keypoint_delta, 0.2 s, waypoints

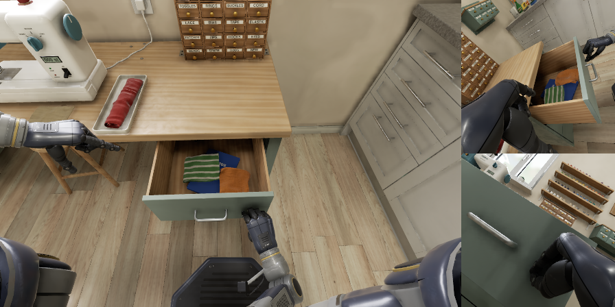R 49 668 224, -29 57 77, -20 -82 54, 0, tips 13 36 123, 19 46 124, 7 43 68, -10 41 61, -21 40 55. L -347 435 288, 18 98 3, -87 17 -46, 71, tips 15 12 123, 15 -106 124, 7 -44 74, -10 -40 66, -21 -39 60. Base. Head 0 55. Camera 745, 0 82 57, 100 0 0

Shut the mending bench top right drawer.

R500500508501502501501502501t501503499i500508501m500500501r500500500l500500500 L500500501496500497504499501t500499501i500500500m500500500r500500500l499500499
